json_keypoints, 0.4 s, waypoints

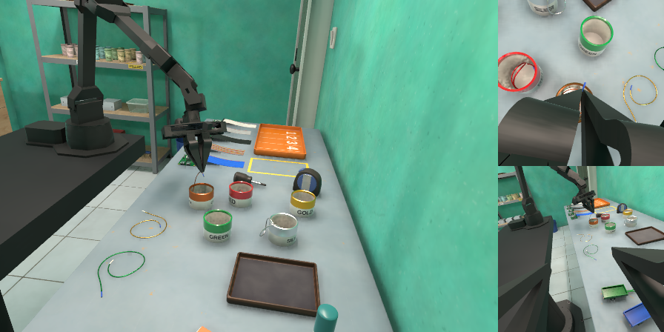R 307 -283 221, 14 95 -29, 99 -12 9, 66. L 467 247 101, 28 -44 -85, -84 -54 0, 1. Camera 624 -410 407, -6 91 -40, 99 10 7
{"right": {"points": [289.7, -396.5, 256.1, 264.4, -277.7, 217.2, 349.4, -288.3, 224.8]}, "left": {"points": [433.3, 299.3, 203.2, 458.2, 241.0, 100.8, 476.0, 252.5, 100.7]}}

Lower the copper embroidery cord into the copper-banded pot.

{"right": {"points": [289.3, -396.4, 256.2, 264.2, -277.6, 217.3, 349.2, -288.2, 225.0]}, "left": {"points": [436.7, 302.3, 190.7, 461.3, 245.0, 87.7, 478.8, 256.4, 87.6]}}
